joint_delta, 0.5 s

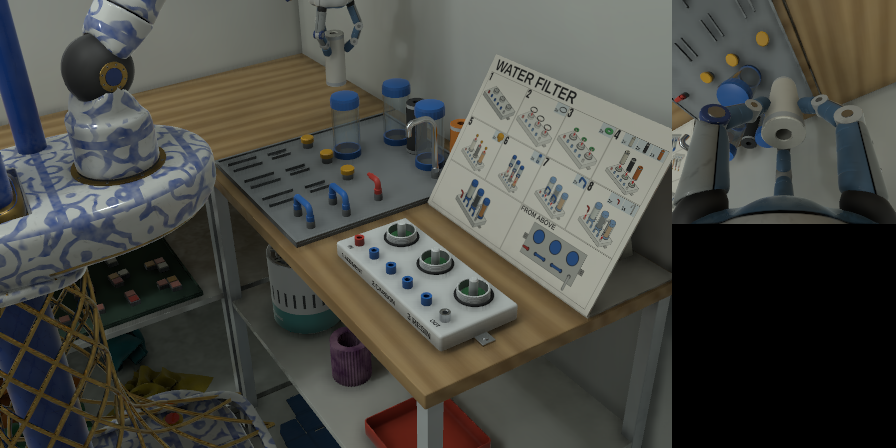R joints -15 41 11 75 -8 64 -7, 577 206 217, 0 1 -100, 83 55 1, 36, tips 0 -26 145, 21 13 146, -23 13 146. Torso joints 584. Base. Camera -135 -1278 782, 36 77 -52, 89 -45 -6

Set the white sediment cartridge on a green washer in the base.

R615385496636517483385485t500519491i476485487m526485485 B500500500
